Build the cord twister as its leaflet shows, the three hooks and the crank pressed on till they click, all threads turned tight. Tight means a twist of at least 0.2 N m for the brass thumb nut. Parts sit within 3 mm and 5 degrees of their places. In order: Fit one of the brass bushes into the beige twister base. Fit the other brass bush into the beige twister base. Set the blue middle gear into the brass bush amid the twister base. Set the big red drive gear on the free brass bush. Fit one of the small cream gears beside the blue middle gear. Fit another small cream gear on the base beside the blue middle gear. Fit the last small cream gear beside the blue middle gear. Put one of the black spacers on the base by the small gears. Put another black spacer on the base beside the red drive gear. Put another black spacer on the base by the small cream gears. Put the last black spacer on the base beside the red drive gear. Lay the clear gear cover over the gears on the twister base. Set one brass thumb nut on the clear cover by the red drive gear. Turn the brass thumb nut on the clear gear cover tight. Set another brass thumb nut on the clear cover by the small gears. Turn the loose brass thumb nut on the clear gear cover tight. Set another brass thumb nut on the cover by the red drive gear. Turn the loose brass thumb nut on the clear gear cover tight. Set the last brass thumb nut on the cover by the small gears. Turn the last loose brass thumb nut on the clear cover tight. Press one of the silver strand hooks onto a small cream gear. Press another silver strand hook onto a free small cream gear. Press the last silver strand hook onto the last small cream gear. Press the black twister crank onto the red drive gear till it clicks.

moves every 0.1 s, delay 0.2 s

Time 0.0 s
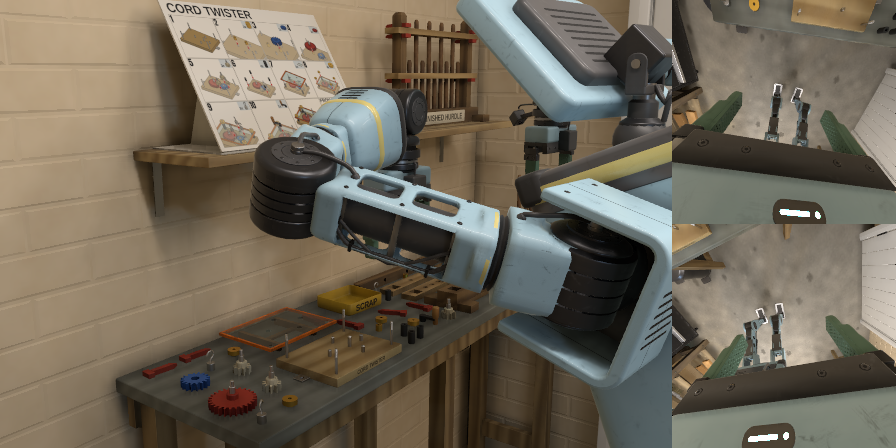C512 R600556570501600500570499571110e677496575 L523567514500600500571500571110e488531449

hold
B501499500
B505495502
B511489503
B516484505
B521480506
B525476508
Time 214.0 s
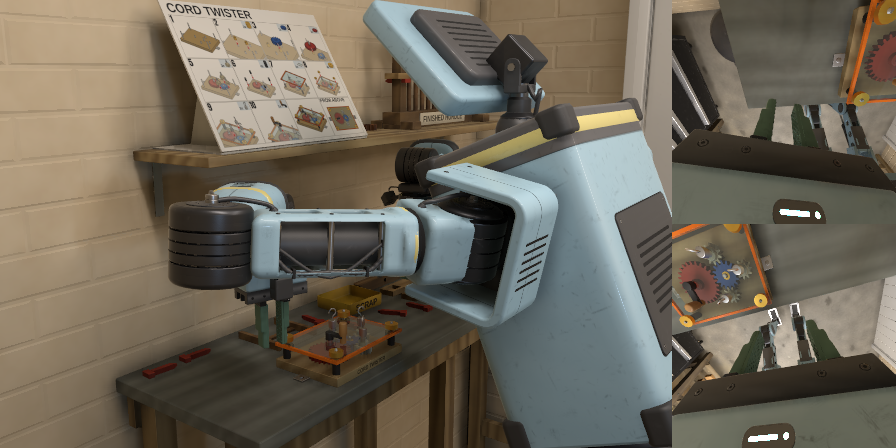C512 R540597579500600500565500576060e581554642 L473607517499600499583501556023e465546441

hold
hold
hold
hold
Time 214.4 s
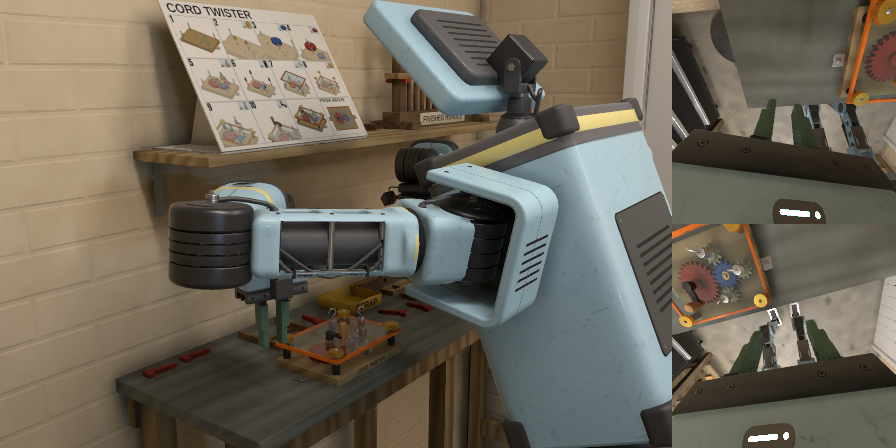C512 R540597579500600500565500576060e581554642 L473607517499600499583501556023e465546441

hold
hold
hold
hold
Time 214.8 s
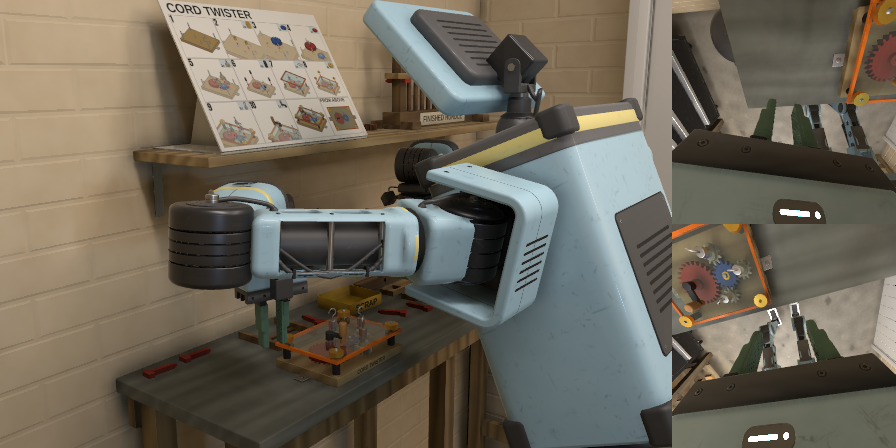C512 R540597579500600500565500576060e581554642 L473607517499600499583501556023e465546441

done
